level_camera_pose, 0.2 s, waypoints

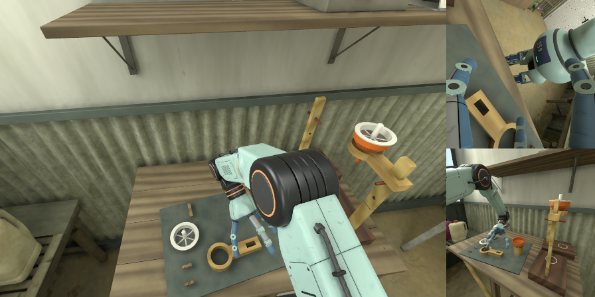R 110 615 251, 44 53 -72, -68 -33 -65, 142, tips 0 -81 146, 71 41 147, -71 41 147. Base. Head 16 43. Camera 738, 0 68 73, 100 0 0
R527654313544553428432467435142t500500500i500500500m500500500 B500500500 E500500

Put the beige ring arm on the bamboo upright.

R521657313532555423428462442142 E500501
